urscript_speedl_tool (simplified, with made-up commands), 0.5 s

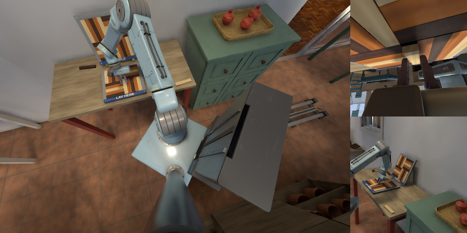R -353 640 500, 12 88 -46, 97 0 26, 22. Camera 686, 0 93 37, 100 0 0

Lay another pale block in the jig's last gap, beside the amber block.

speedl(in_tool([0.006, 0.000, 0.006, 0.01, -0.12, -0.01]), a=5)
rq_move(125)
